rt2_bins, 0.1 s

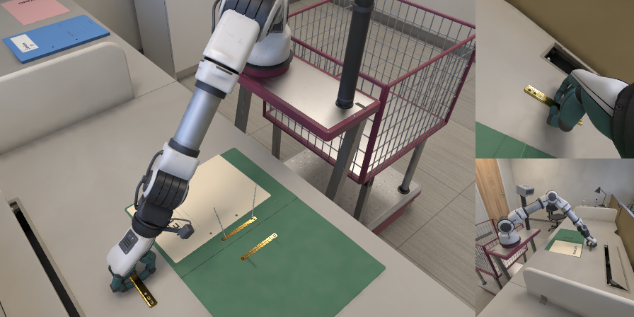R 941 253 748, 0 0 -100, 100 0 0, 6, tips 18 31 107, 18 60 109, 7 44 67, -10 41 60. Camera 1065 768 1555, -45 -57 -68, -78 63 -1

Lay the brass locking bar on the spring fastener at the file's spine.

0 128 128 130 128 128 128 255 128 128 128 128 128 128 128 129 126 128 129 128
